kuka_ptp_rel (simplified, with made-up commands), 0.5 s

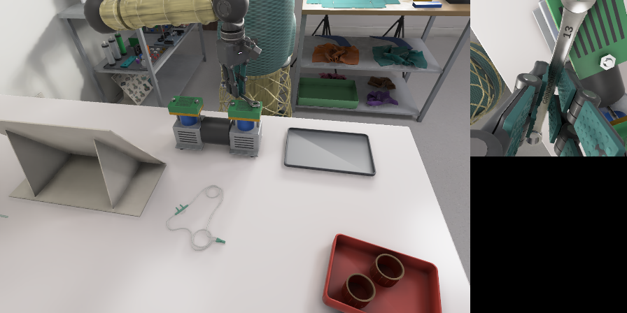R joints 103 30 94 102 103 98 -150, 695 -2 177, 0 0 -100, 70 -72 0, 13. Torso joints 433. Base. Camera 1403 112 603, -69 -13 -71, -13 99 -5

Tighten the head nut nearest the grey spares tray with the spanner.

PTP_REL {A1 0.06, A2 -0.82, A3 -0.10, A4 -0.88, A5 -0.04, A6 -0.06, A7 -0.07}
GRIP(0.0)
